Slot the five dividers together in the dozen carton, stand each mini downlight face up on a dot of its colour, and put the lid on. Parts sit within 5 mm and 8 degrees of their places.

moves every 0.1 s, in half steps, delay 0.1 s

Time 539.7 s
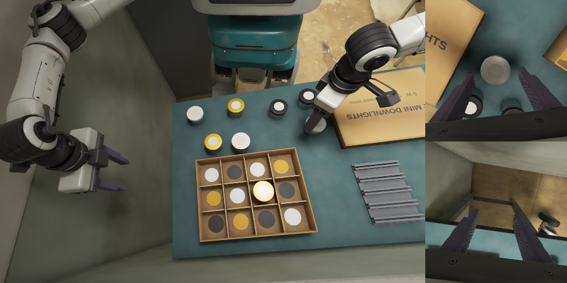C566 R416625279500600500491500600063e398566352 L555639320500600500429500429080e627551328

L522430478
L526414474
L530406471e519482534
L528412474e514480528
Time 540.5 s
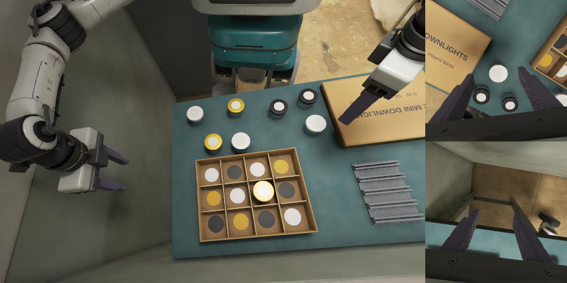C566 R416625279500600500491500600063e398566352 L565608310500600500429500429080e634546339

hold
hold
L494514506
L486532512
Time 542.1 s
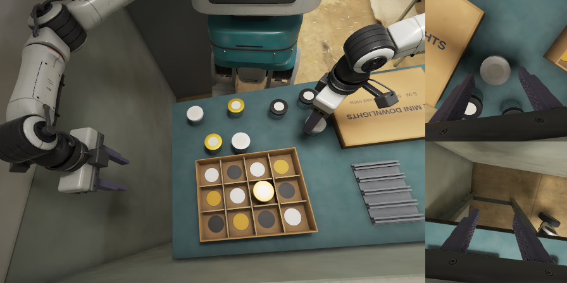C566 R416625279500600500491500600063e398566351 L555641320500600500429500429080e626551327

L504484494
L510466490
L518446484
L522430478
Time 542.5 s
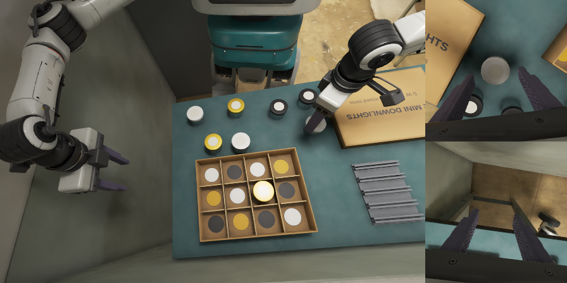C566 R416625279500600500491500600063e398566352 L556637319500600500429500429080e628550329

L526414474e523482536
L530406471e519480534
L528412474e514486526
L524426476e510488518
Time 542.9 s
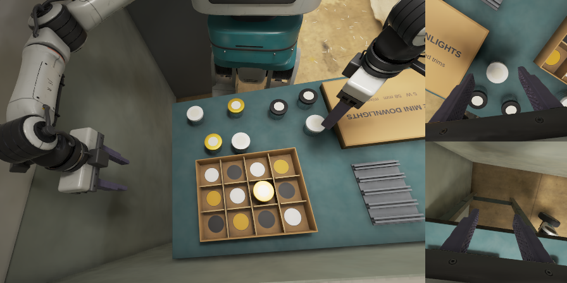C566 R416625279500600500491500600063e398566352 L561619313500600500429500429080e633547337

L516444482
L512464488
L506482494
hold
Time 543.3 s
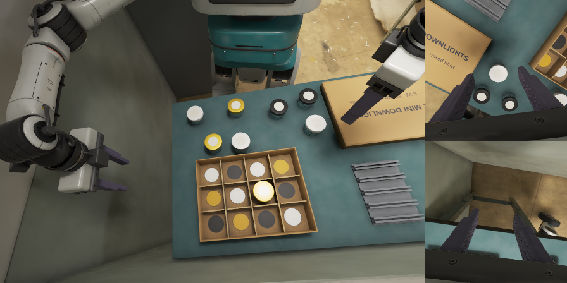C566 R416625279500600500491500600063e398566352 L565606310500600500429500429080e634545339

hold
L500502500498500500500
hold
hold
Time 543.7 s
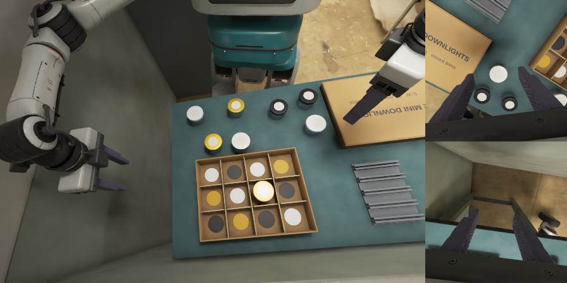C566 R416625279500600500491500600063e398566352 L565606309500600500429500429080e634545339

L494514506
L488532512
L480554520
L472570526
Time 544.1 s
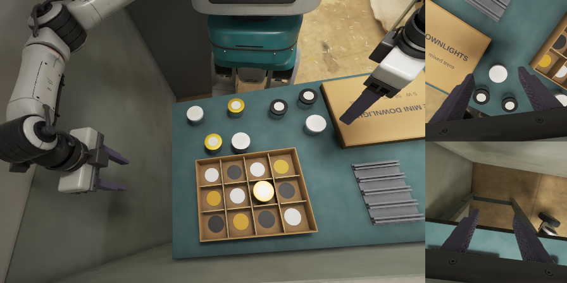C566 R416625279500600500491500600063e398566352 L564609311500600499429499429080e634546339

L469584531500498500500e482504472
L469592533e477502468
L474586528
L480574520
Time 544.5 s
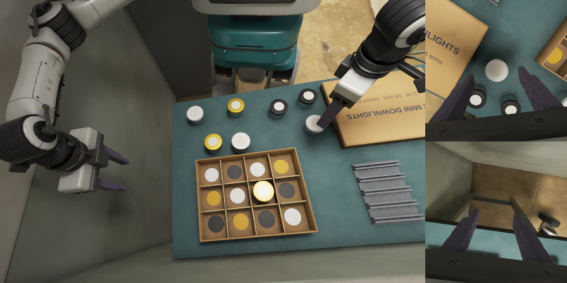C566 R416625279500600500491500600063e398566351 L558627317501600499430500429080e630547333

L488556510
L494538504
L498520502
hold
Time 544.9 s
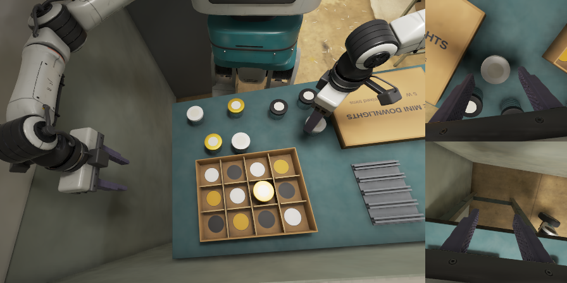C566 R416625279500600500491500600063e398566351 L555640320500600500430500429080e626550327

hold
hold
hold
L506484496
L512466490
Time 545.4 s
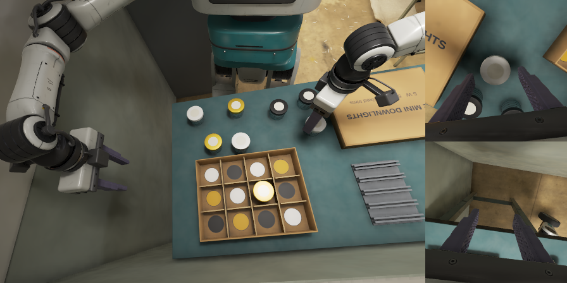C566 R416625279500600500491500600063e398566352 L555641320500600499430500429080e626551327

L516446484
L522430478
L526414474e523482536
L530406471e519480534
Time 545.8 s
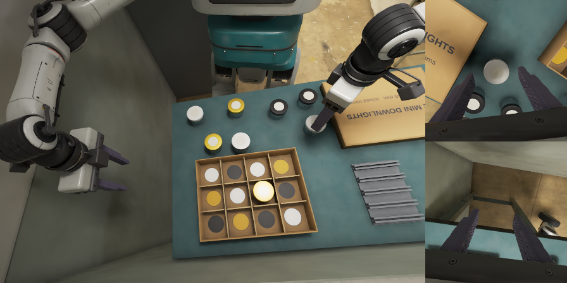C566 R416625279500600500491500600063e398566352 L558629316500600499430499429080e631549333

L528412474
L524426478
L516446484
L512464488
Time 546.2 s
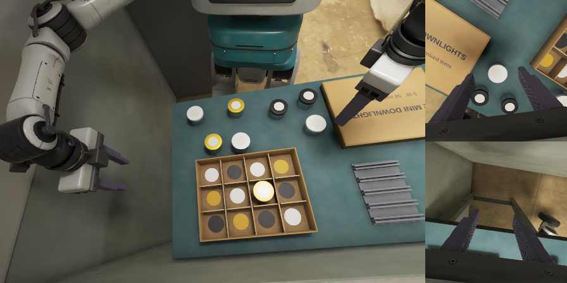C566 R416625279500600500491500600063e398566352 L564611311499600499430499429080e634546339

L506482494
hold
hold
hold
